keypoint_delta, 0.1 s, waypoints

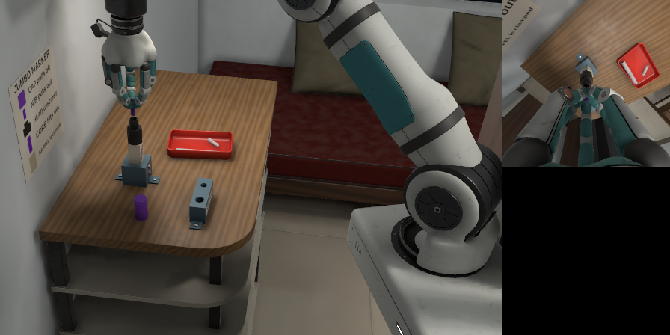R -209 615 1117, 0 100 0, 99 0 -12, 4, tips 0 -9 147, 10 -3 148, 6 8 147, -6 9 147, -10 -3 147. Camera 813, 3 57 82, 100 -5 0

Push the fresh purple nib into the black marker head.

R500510501505501499497501500t500516490i485505490m485482484r511483487l518505488
